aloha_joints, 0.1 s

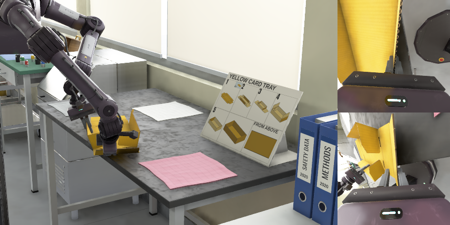R joints 58 63 -110 79 -26 41 -71, 385 -270 841, -3 75 -67, 2 -67 -75, 23. L joints 66 10 -122 101 -59 -48 92, 316 17 825, 32 1 -95, -95 -3 -32, 2. Torso joints 859. Base. Camera 342 -2146 1523, 14 95 -28, 99 -14 0
[1.157, 0.167, -2.131, 1.759, -1.031, -0.837, 1.605, 0.02, 1.018, 1.101, -1.916, 1.373, -0.461, 0.720, -1.244, 0.21, 0.859, 0.000, 0.000, 0.000]

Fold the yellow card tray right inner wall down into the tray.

[1.153, 0.169, -2.146, 1.747, -0.993, -0.826, 1.572, 0.00, 1.010, 1.087, -1.912, 1.368, -0.455, 0.711, -1.236, 0.00, 0.858, 0.000, 0.000, 0.000]
